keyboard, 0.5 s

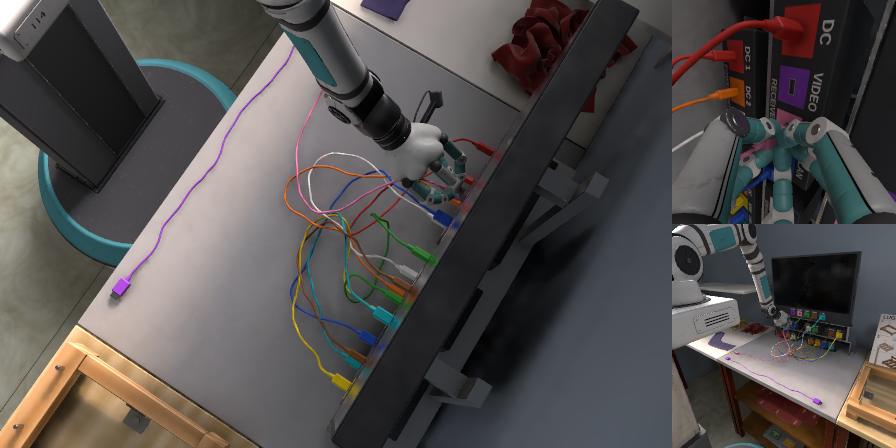R 201 1132 316, 67 62 -40, -5 -51 -86, 7, tips 0 -18 145, 5 -5 140, 6 6 143, -5 5 141, -20 1 144. Base. Camera 1274, 1 98 22, 100 -1 0

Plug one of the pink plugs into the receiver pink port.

> d1 f1 w2 k6 l7 x7 thumb 0 8 -5 index -11 4 -9 middle -7 -10 -10 ring 6 -10 -9 little 12 3 -10
